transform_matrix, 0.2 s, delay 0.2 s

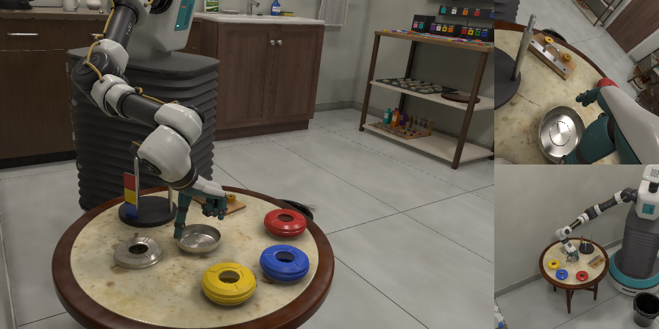R 438 -511 558, 0 1 -100, 34 94 1, 96, tips 15 -12 123, 24 106 124, 7 107 125, -10 40 66, -21 39 59. Base. Camera 791 -1237 1030, -30 87 -38, 93 35 6
matrix: -0.941 0.338 0.003 0.438 0.338 0.941 0.014 -0.511 0.002 0.014 -1.000 0.558; gripper: 0.096; thumb: 0.015 -0.012 0.123; index: 0.024 0.106 0.124; middle: 0.007 0.107 0.125; ring: -0.010 0.040 0.066; little: -0.021 0.039 0.059
base: 0.000 0.000 0.000

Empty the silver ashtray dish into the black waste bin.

matrix: -0.941 0.339 0.002 0.438 0.339 0.941 0.014 -0.512 0.003 0.014 -1.000 0.531; middle: 0.006 0.107 0.125; ring: -0.010 0.040 0.065
